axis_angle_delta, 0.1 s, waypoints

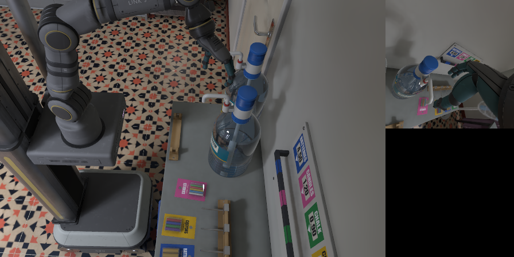R 492 -16 457, -1 0 -100, 73 -68 -1, 69, tips 13 -1 104, 20 80 105, 5 80 105. Base. Camera 407 -597 1010, 3 58 -81, 100 1 5

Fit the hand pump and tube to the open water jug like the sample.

position: -2.4 0.1 0.6; rotation: -0.39 -0.90 -0.19 0.4; gripper: 6.9; thumb: 0.0 -0.2 0.0; index: 0.0 0.0 0.0; middle: 0.0 0.0 0.0
base: 0.0 -0.1 0.0
